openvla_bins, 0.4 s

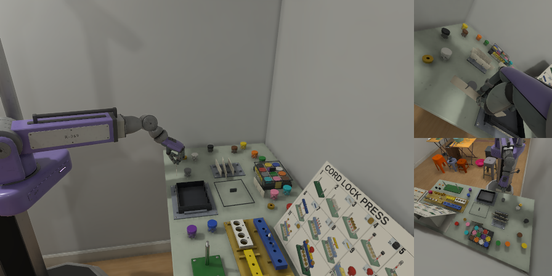R -140 105 1267, -2 90 43, 99 -5 14, 0, tips 15 41 121, 23 54 121, 6 53 123, -8 28 68, -17 30 59. Base. Camera 1539, 1 -90 -43

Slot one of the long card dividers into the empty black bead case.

156 161 65 128 124 125 0 128 128 128 128 128 128 128 128 128 128 128 127 128 128 127 128 128 128
